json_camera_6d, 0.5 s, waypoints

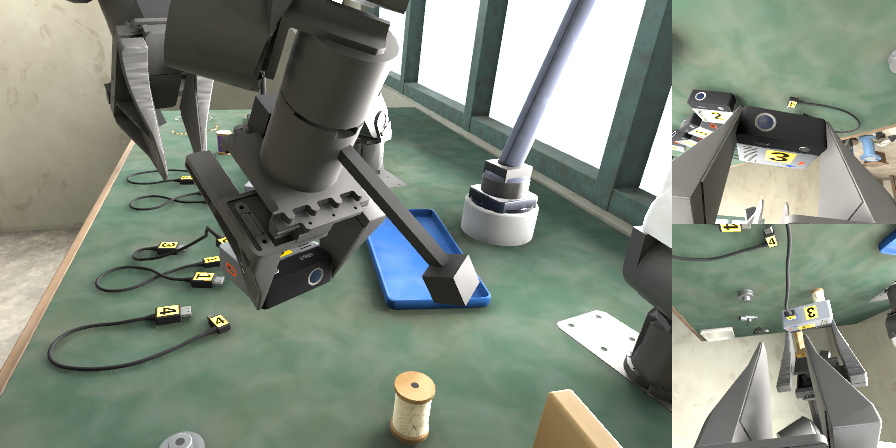R -145 -57 459, 42 87 -24, 81 -25 52, 34. L -31 45 390, -33 62 71, -76 27 -59, 70. Camera 305, 3 -90 -43
{"right": {"position": [-0.145, -0.057, 0.459], "rotation": [-0.398, 0.420, 0.816, 0.815, -0.247, 0.525], "gripper": 0.034}, "left": {"position": [-0.031, 0.045, 0.390], "rotation": [0.558, 0.738, -0.381, -0.760, 0.269, -0.592], "gripper": 0.070}}

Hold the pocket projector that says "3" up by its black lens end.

{"right": {"position": [-0.141, -0.044, 0.456], "rotation": [-0.442, 0.425, 0.790, 0.790, -0.233, 0.568], "gripper": 0.034}, "left": {"position": [-0.037, 0.045, 0.384], "rotation": [0.511, 0.755, -0.411, -0.799, 0.242, -0.550], "gripper": 0.059}}
